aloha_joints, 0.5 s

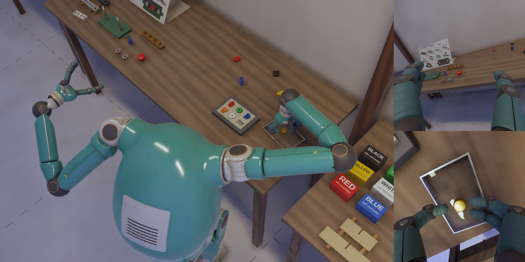R joints 100 105 -65 133 100 -78 107, 401 -307 33, 7 5 -100, 60 -80 0, 36, tips 0 -27 130, 12 26 131, -12 26 131. L joints -21 29 89 129 133 -58 28, 262 499 221, 96 -27 -7, -27 -89 -36, 126, tips 0 75 145, 12 -74 147, -12 -74 147. Torso joints 329. Base. Camera -547 -493 1445, 48 30 -82, 41 -91 -10
[-0.368, 0.507, 1.558, 2.254, 2.318, -1.015, 0.487, 1.00, 0.000, 0.075, 0.145, 0.012, -0.074, 0.147, -0.012, -0.074, 0.147, 1.739, 1.839, -1.132, 2.320, 1.749, -1.353, 1.860, 0.29, 0.000, -0.027, 0.130, 0.012, 0.026, 0.131, -0.012, 0.026, 0.131, 0.329, 0.000, 0.000, 0.000]

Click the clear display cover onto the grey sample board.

[-0.368, 0.507, 1.558, 2.254, 2.318, -1.015, 0.487, 1.00, 0.000, 0.075, 0.145, 0.012, -0.074, 0.147, -0.012, -0.074, 0.147, 1.714, 1.830, -1.145, 2.324, 1.719, -1.327, 1.868, 0.29, 0.000, -0.028, 0.130, 0.012, 0.026, 0.131, -0.012, 0.026, 0.131, 0.329, 0.000, 0.000, 0.000]
